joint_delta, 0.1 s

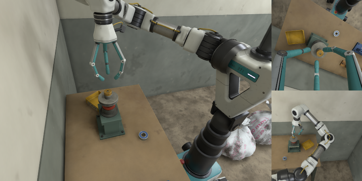R joints 108 52 -77 89 -78 111 141, 524 -242 279, -1 7 -100, 17 98 6, 46, tips 0 -30 200, 25 14 199, -25 14 199. Torso joints 291. Camera 665 283 648, -35 -69 -63, -91 41 6

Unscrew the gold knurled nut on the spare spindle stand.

R543468459491500502521501t500500500i500500500m500500500 T498
